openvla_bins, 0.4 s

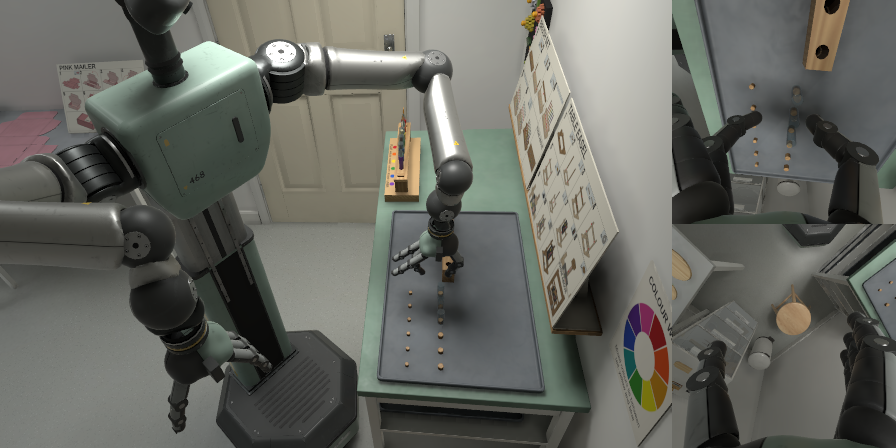R -180 252 763, 12 70 70, 71 -55 43, 126, tips 0 -75 145, 23 74 147, 0 74 147, -23 74 147. L 253 120 1262, 6 70 71, 99 6 -15, 48, tips 0 33 145, 23 -102 130, 0 -32 146, -23 -101 131. Base. Camera 1114, -12 -70 -70

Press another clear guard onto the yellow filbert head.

128 128 128 128 128 128 255 128 128 128 128 128 128 128 128 128 128 128 128 134 182 103 128 128 128 98 128 128 128 128 128 128 128 128 128 128 128 128 128 128 128
